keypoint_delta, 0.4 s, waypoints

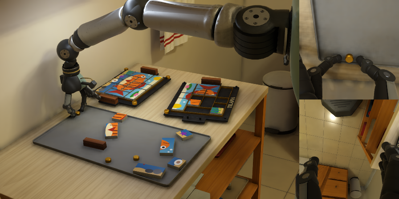R 491 575 1383, 0 100 0, -97 0 25, 126, tips 0 -75 145, 23 74 147, 0 74 147, -23 74 147. L -307 759 1458, 1 100 0, -51 0 -86, 29, tips 0 24 144, 23 -102 130, 0 -23 146, -23 -102 129. Base. Camera 1632, -3 45 89, 100 6 0

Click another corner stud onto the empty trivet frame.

R500500500 L500501500505499511494499492t500498500i500499498m500503500r500500500 B500500500
